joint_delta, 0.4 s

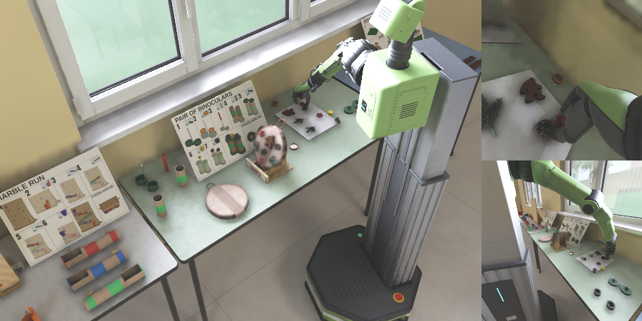R joints -46 54 44 11 95, 43 -700 28, -5 1 -100, 61 -79 -4, 24, tips 15 20 124, 15 74 126, 7 44 74, -10 40 66. Torso joints 781. Base. Camera 812 1015 1480, -17 -69 -70, -95 30 -6

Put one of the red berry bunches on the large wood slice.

R511495489504491495t500505500i500495500r500500500 B500500500
